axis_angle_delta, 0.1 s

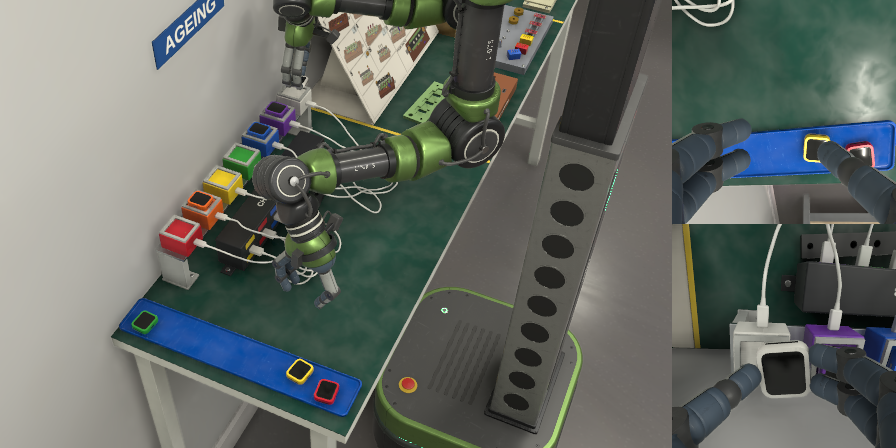R 505 6 184, 3 11 -99, -17 98 11, 32, tips 0 -25 146, 12 25 147, -12 25 146. L 241 497 142, 11 1 -99, -97 22 -11, 46, tips 0 32 145, 12 -31 147, -12 -31 146. Base. Camera -214 1330 1292, 30 -63 -72, -90 -43 0

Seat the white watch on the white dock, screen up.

right position: 1.2 -1.0 -1.4; rotation: -0.62 -0.34 -0.70 9.2; gripper: 1.8; thumb: 0.0 0.6 -0.1; index: 0.0 -0.5 -0.1; middle: 0.0 -0.3 -0.1
left position: -1.1 3.5 -2.5; rotation: 0.45 0.73 0.52 7.7; gripper: 4.6; thumb: 0.0 0.0 0.1; index: 0.0 0.0 0.0
base: 0.0 0.0 0.0
